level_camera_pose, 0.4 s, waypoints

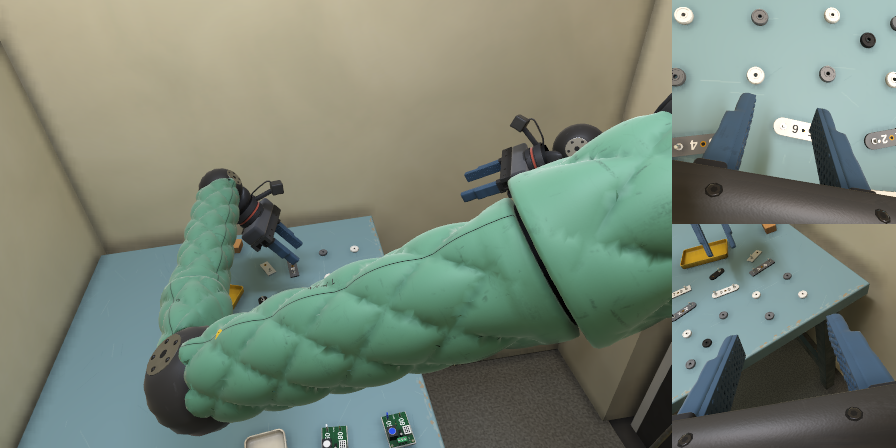R 223 537 826, -84 47 28, 30 -2 95, 64. L -155 661 810, 61 79 -4, -7 1 -100, 44. Camera 778, -6 59 80, 100 9 0
R556634456416547528530498595064 L461665453561579496493501400044

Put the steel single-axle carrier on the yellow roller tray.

R534648439422560518522499598053 L450666463551583476457500410043
